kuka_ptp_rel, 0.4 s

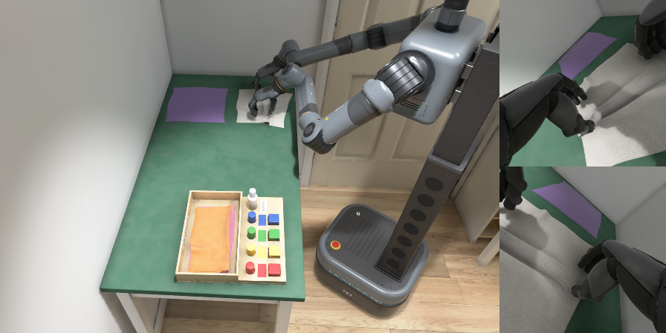R joints 53 23 -64 59 49 -39 20, 701 -41 17, -1 0 -100, 86 51 -1, 38, tips 17 19 124, 26 74 125, 6 74 124, -15 74 121. L joints 30 24 -51 90 1 -86 85, 597 114 43, 1 1 -100, -86 -51 -1, 45, tips 17 -16 123, 26 -77 125, 6 -77 124, -15 -78 121. Torso joints 708. Base. Camera -152 1176 1051, 42 -55 -72, -79 -61 0

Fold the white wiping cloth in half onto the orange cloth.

R: PTP_REL {A1 -0.10, A2 0.18, A3 0.02, A4 0.37, A5 -0.20, A6 -0.08, A7 0.21}
R: GRIP(21.5)
R: SET_thumb({thumb_x 0.8, thumb_y 11.6, thumb_z -2.3})
R: SET_index({index_x -1.0, index_y -8.2, index_z -1.0})
R: SET_middle({middle_x 0.0, middle_y -4.0, middle_z -1.4})
R: SET_ring({ring_x 0.3, ring_y -5.6, ring_z 0.0})
L: PTP_REL {A1 -0.07, A2 0.04, A3 0.00, A4 0.19, A5 -0.06, A6 -0.10, A7 0.03}
L: GRIP(45.0)
